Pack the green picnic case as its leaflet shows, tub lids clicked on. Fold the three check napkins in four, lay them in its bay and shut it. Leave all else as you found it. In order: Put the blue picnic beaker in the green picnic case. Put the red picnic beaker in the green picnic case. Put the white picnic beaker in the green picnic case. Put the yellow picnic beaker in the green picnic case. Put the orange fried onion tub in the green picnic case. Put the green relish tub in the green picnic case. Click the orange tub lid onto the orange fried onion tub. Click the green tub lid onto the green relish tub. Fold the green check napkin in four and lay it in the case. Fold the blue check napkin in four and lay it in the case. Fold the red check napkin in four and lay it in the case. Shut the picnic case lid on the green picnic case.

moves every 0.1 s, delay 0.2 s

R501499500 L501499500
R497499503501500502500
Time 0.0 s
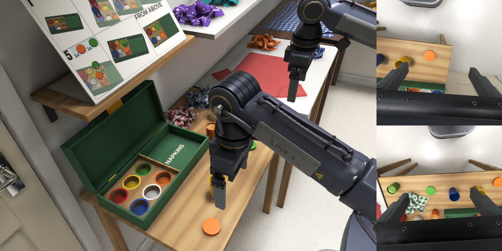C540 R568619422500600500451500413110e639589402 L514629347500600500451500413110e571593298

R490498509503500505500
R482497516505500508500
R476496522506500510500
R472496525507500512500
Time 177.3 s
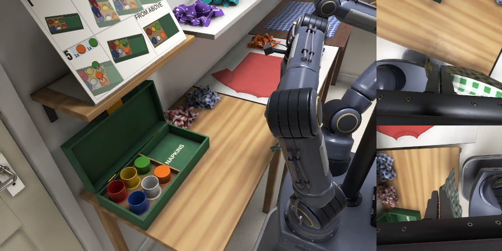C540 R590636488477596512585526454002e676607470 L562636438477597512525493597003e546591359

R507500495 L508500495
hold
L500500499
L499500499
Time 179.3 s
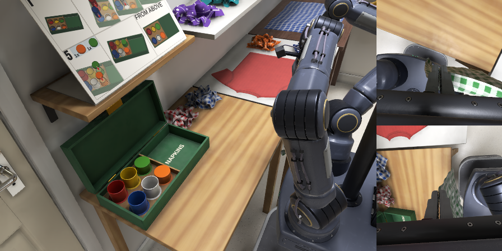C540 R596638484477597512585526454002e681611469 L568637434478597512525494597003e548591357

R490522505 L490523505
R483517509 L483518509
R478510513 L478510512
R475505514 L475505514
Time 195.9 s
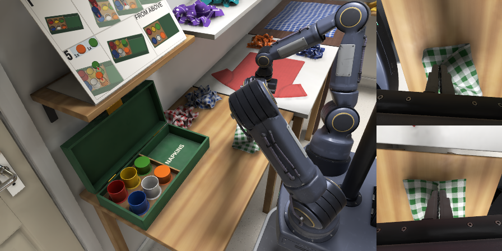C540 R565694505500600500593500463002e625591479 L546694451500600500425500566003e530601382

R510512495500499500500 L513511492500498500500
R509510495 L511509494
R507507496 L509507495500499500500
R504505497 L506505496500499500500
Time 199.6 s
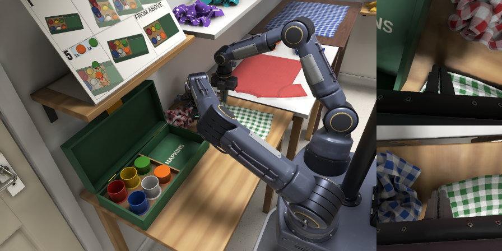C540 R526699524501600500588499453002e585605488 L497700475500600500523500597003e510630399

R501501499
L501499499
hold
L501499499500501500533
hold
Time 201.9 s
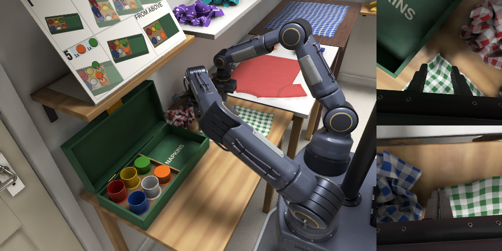C540 R526701524501600500588499453002e585606489 L497691474500600500485500599042e512625397

L500497498500482500500
L501497498500482500500
L501496497500483500500
L500496497500483500500
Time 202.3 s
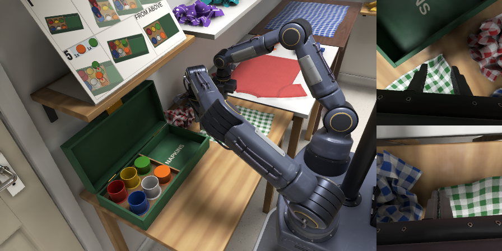C540 R526701524501600500588499453002e585606489 L497690473500600500461500592042e513623397

L500497497500483500500
L501497498500482500500
L501497498500482500500
L500497498500483500500
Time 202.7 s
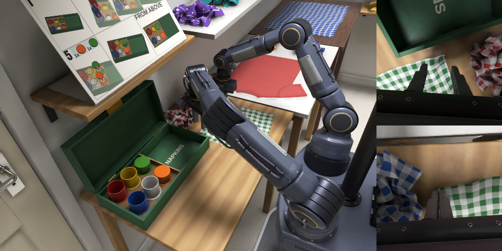C540 R526701524501600500588499453002e585606489 L497689473500600500439500579042e515621396

L500497497500485500500
L500497497500487500500
L501498498500490500500
L501499499500493500500
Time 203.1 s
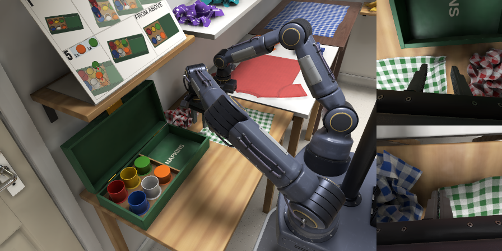C540 R526701524501600500588499453002e585606489 L497688472500600500422500563042e516620396

hold
L500499499500499500500
hold
hold
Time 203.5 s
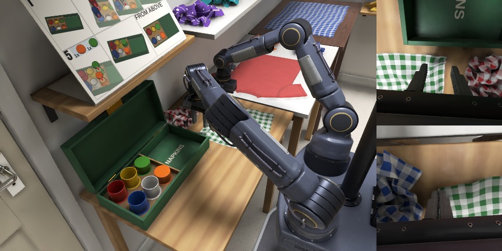C540 R526701524501600500588499453002e585606489 L497687472500600500417500555042e517619396

L501504499500499501500
L501510501501498501500
L501517502500497500500
L501521503500496500500
L501521503500496500500
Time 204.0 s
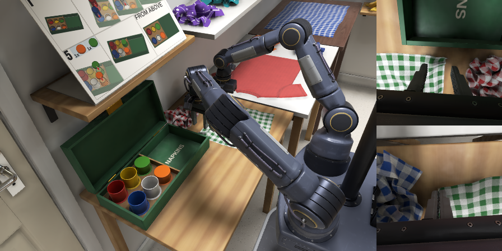C540 R526701524501600500588499453002e585606489 L497690472499600500416499554042e516619397

L501521503501496500500e494511505
L500517502
L501512501500498500500
L501505501
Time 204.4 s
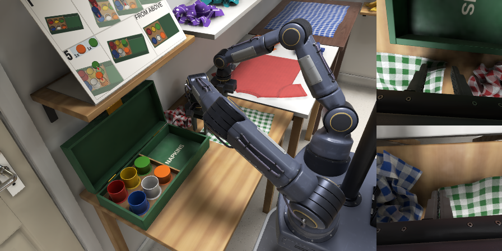C540 R526701524501600500588499453002e585606489 L497699474500600500413499549042e515623399

L500501500
hold
hold
hold
L501501499
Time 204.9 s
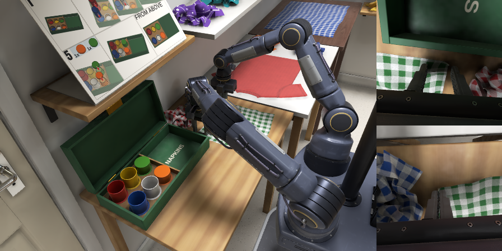C540 R526701524501600500588499453002e585606488 L497702474500600500412500548042e514624400

L501502499
L500503499
L500503499
L500503500
L501503500
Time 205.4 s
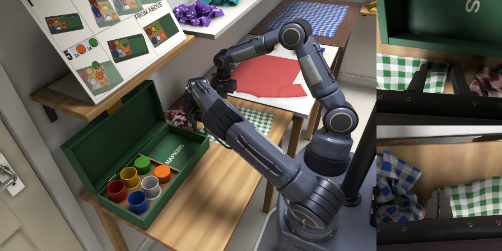C540 R526701524501600500588499453002e585606489 L497703474500600500412500548042e514625400

L501499499
hold
hold
hold
hold
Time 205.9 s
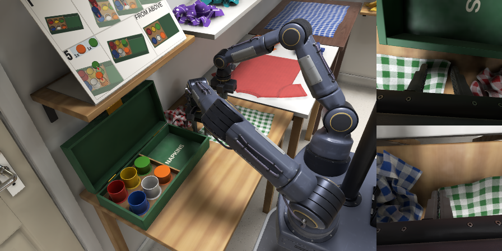C540 R526701524501600500588499453002e585606489 L497703474500600500412500548042e514625400

hold
hold
L500500499
L500502499
L500503499
L500504499
hold
L500503499500500500479
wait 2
L500502499
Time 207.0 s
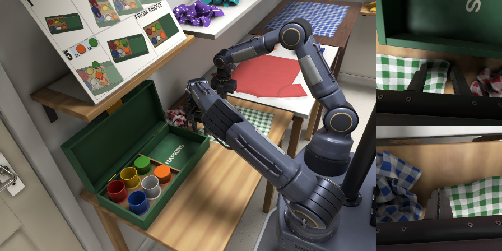C540 R526701524501600500588499453002e585606489 L497703474500600500412500548042e514625400

hold
hold
L500502499501500500490
L500502499501500500490
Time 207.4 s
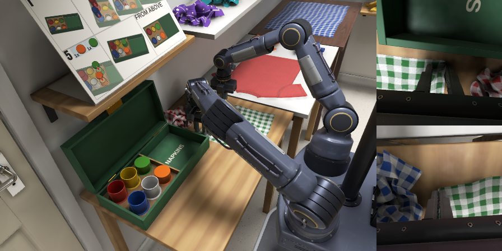C540 R526701524501600500588499453002e585606489 L497703474500600500412500548021e514625400

L501503499500500500494
L501503499500500500494
L501503499
L501503499500500500500
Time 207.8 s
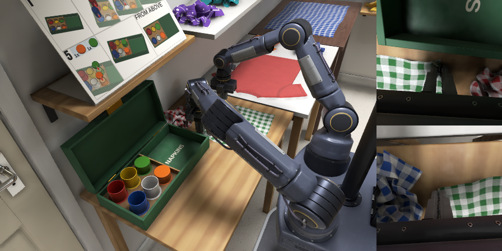C540 R526701524501600500588499453002e585606489 L497703474500600501412500548007e514625400

hold
L501502499
hold
L501503499
hold
hold
hold
hold
hold
hold
L501502499
hold
L501503499
hold
hold
hold
hold
hold
hold
hold
hold
hold
hold
hold
hold
L501502499
hold
L501503499
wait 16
L501502499
hold
L501503499
hold
hold
R503494498 L504497498
R505489497 L507491496
R508483495 L510483494
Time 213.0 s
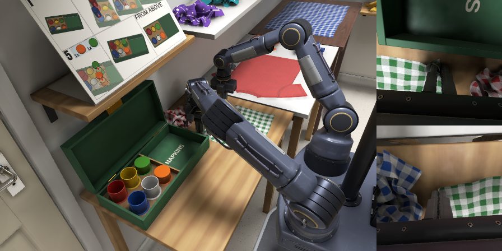C540 R526701524501600500588499453002e586606488 L497703474500600500412500548005e514625400

R511480493500501501500 L512477492500500500495
R515480491 L516476490
R518482490500499500500 L519479489
R519485489 L521484487
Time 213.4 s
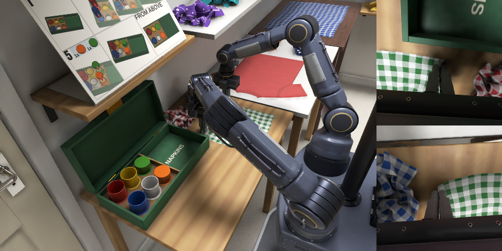C540 R529694522500600500588500452002e590603487 L501696472500600500412500548002e516621397

R521487489500498500500 L522487486
R522490488 L523489485
R523492487500498500500 L523491485
R524494487 L524493485
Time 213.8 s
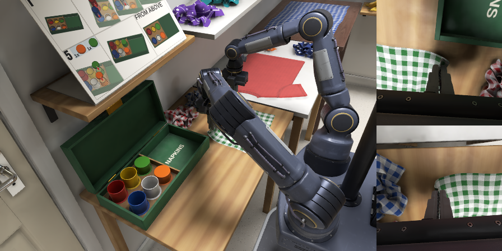C540 R538689518500600500589500454002e599597484 L510690467500600500412500548002e519614392

R524496487500498499500 L525496485
R523498487 L525498485
R524500487500499500500 L525500484
R522500488500499500500 L522500485
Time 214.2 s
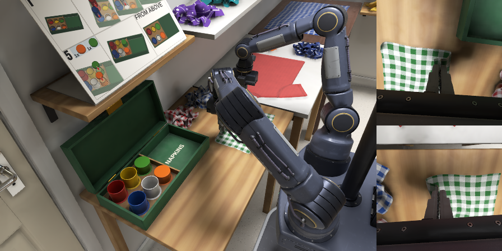C540 R549687513500600500590500456002e612593481 L522688461500600500412500548002e524607386

R520501490 L520501487
R515500492500499500500 L514500490499500500500
R511500495500499500500 L510500493
R505499497 L505500496
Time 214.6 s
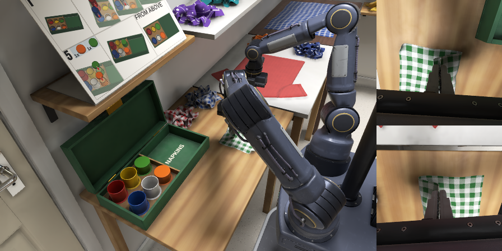C540 R556687509500600500590500457002e618592480 L529688457500600500412500548002e526604383

L502500498
hold
hold
hold
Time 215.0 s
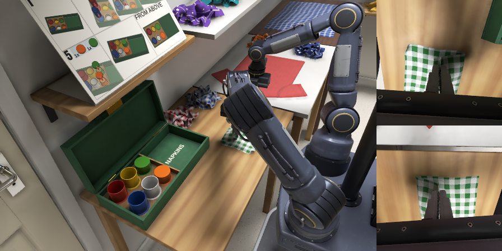C540 R558687508500600500591500458002e621592479 L531688456500600500412500548002e527604382

hold
R504502498 L503501497
R508504495 L506503495
R511506492500501500500 L509506493
R513507491 L511508492
